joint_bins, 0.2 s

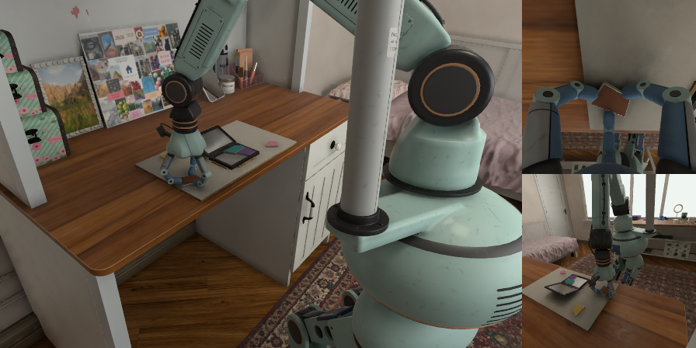R joints -41 47 99 -12 28 142, 361 344 12, 1 0 -100, -2 -100 0, 39, tips 0 -26 132, 25 14 133, -24 14 133. Torso joints 261. Base. Camera -409 535 515, 76 -40 -52, -44 -90 5

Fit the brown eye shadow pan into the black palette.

128 128 128 128 128 128 66 128 127 128 127 128 127 128 128 128 128 128 128 128
